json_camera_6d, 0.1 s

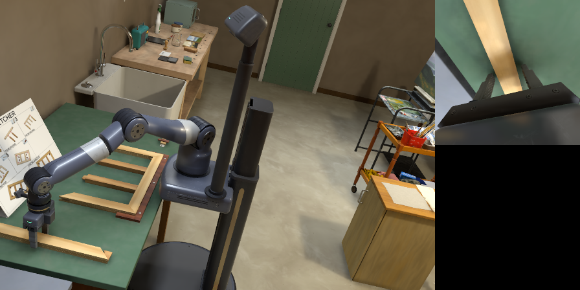R -585 303 1317, -19 87 45, 13 -44 89, 62. Base. Camera 1002, 20 -87 -46
{"arm": {"position": [-0.585, 0.303, 1.317], "rotation": [-0.972, -0.232, 0.030, 0.132, -0.436, 0.890], "gripper": 0.062}, "base": [0.000, 0.000, 0.000]}

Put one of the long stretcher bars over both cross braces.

{"arm": {"position": [-0.586, 0.307, 1.318], "rotation": [-0.973, -0.231, 0.024, 0.126, -0.436, 0.891], "gripper": 0.023}, "base": [0.000, 0.000, 0.000]}
